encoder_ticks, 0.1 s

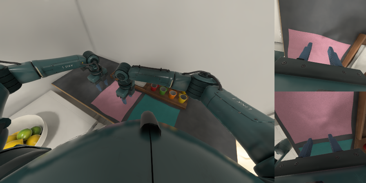R joints 71 -2 -88 79 71 -89 15, 409 97 66, 1 0 -100, 91 -41 0, 50. L joints 77 51 -91 90 -99 79 -73, 493 280 64, 0 0 -100, 91 -40 0, 50. Torso joints 503. Base. Head 6 52. Camera 104 8 529, 62 6 -78, 10 -99 0
2857,2021,1049,2947,2852,1034,2219,50,2919,2623,1013,3075,921,2944,1217,50,503,0,0,2048,2114,2635

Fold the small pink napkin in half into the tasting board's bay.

2842,2027,1039,2946,2839,1048,2218,50,2902,2616,1010,3060,914,2922,1211,50,503,0,0,2048,2113,2635
